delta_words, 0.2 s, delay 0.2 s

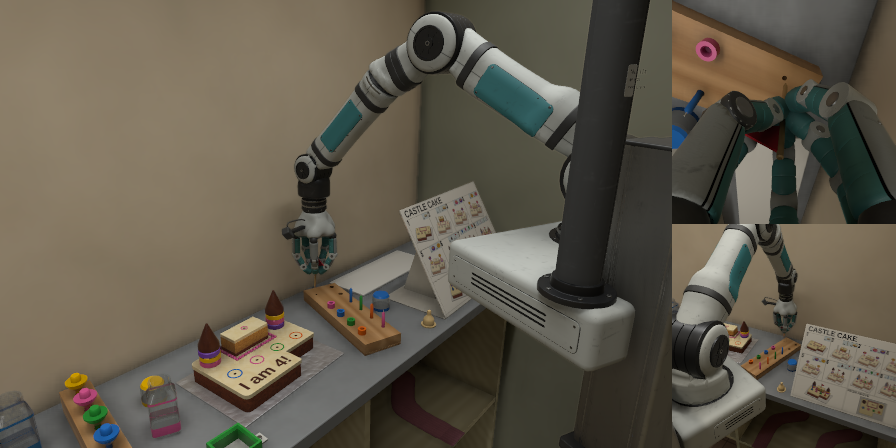R -57 478 1107, -1 100 0, 1 0 100, 0, tips 0 -7 146, 15 -5 147, 5 6 146, -5 7 147, -14 -5 147. Camera 1441, 0 31 95, 100 1 0

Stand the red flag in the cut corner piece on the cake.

R left 28 up 58 near 52 ccw 27t500509495i499500500m492492493r508492493l501501500
